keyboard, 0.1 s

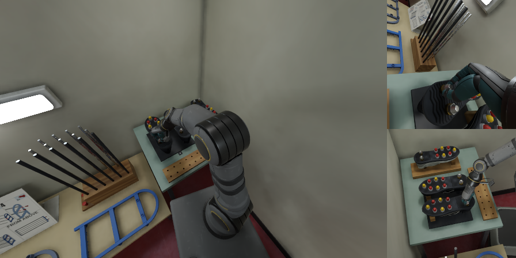R -180 552 414, 1 100 0, -94 1 34, 5, tips 13 27 104, 13 51 106, 5 38 53. Base. Camera 1489, 0 75 66, 100 0 0

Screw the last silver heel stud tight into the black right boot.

> s1 e6 x5
